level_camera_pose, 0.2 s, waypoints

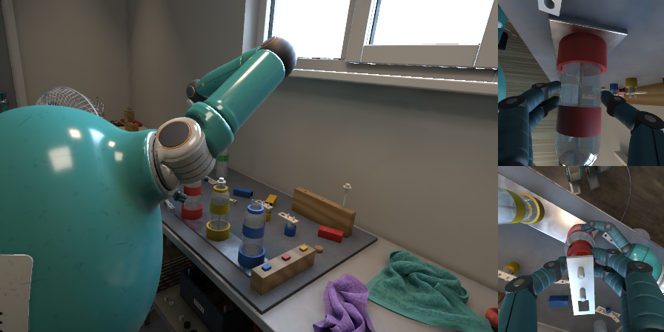R -157 308 921, -3 100 -3, -95 -2 31, 26, tips 0 -24 145, 12 21 146, -12 18 146. L -165 415 927, 65 54 -54, 64 1 77, 50, tips 0 33 145, 12 -32 146, -12 -35 147. Base. Camera 510, 2 31 95, 100 -8 0
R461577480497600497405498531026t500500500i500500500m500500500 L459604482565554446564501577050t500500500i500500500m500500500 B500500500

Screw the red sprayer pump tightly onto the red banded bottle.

R461577480496600497405497531011t500535483i500469484m500474488 L459603482565554446564501577035t500498500i500502500m500502500
